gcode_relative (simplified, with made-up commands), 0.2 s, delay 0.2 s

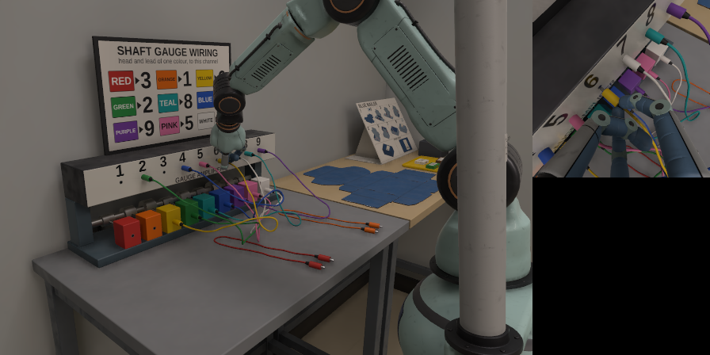R 616 -44 1027, 46 -42 -78, -89 -22 -40, 14, tips 0 28 100, 9 0 142, -9 0 142. Base. Camera -174 737 1295, 62 -74 -27, -77 -64 1

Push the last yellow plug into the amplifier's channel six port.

G91 G1 X1.7 Y0.6 Z0.3 A0.0 B0.0 C0.0 S0.1
